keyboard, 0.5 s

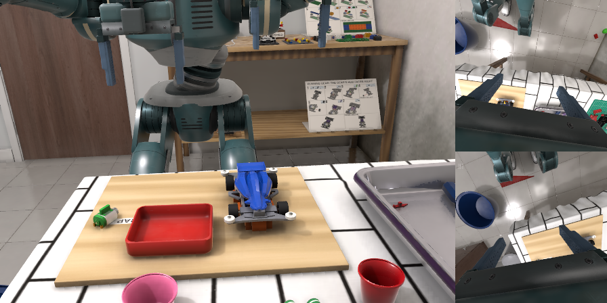R -147 123 665, 0 100 0, 100 0 -3, 110. L 111 79 735, 0 100 0, 100 0 -3, 110. Base. Camera 283, -1 37 93, 100 3 0

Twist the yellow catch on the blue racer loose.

B 12 13 2.4
